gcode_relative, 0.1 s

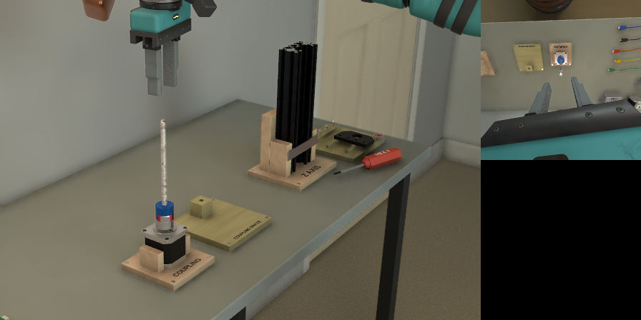R 539 357 1088, 0 0 -100, -59 81 0, 40. Camera -540 871 1476, 78 -48 -40, -51 -86 2

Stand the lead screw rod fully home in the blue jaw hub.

M2
